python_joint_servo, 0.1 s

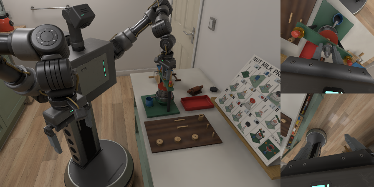R joints -17 142 34 109 -76 48 139, 423 -386 344, 0 0 -100, 0 -100 0, 110. L joints 141 41 -126 129 -68 29 -127, 413 293 213, 0 0 -100, -88 47 0, 31. Torso joints 643. Base. Camera 810 -619 768, -44 70 -56, 85 53 -2
right.servo_j([-0.293, 2.484, 0.595, 1.897, -1.330, 0.841, 2.427])
right.gripper.move(0.110)
left.servo_j([2.457, 0.719, -2.190, 2.248, -1.186, 0.503, -2.210])
left.gripper.move(0.031)
torso.move(0.643)
base.move(0.000, 0.000, 0.000)

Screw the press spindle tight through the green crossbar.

right.servo_j([-0.294, 2.484, 0.595, 1.897, -1.329, 0.841, 2.427])
left.servo_j([2.467, 0.714, -2.209, 2.247, -1.170, 0.504, -2.726])
left.gripper.move(0.002)
